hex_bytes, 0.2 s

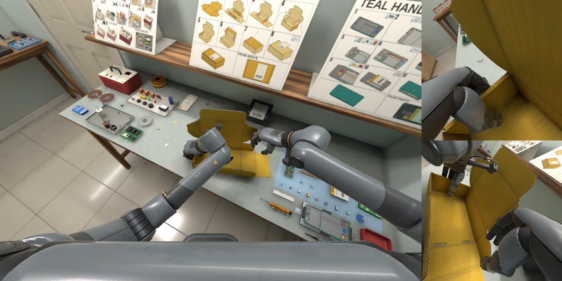R 204 555 359, -9 99 11, -65 -15 75, 31, tips 16 23 124, 26 71 125, 6 70 124, -15 71 121. L -63 644 384, 14 99 7, 94 -11 -32, 23, tips 17 -27 124, 25 -67 124, 6 -66 125, -14 -67 121. Base. Head 0 54. Camera 1470, 0 81 58, 100 0 0

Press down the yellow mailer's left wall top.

800800800800800800AC78008008008008008008008008008008008008088077C87ED808855BDD8018278007FF7E28008007D98007F87D9800800800800800800
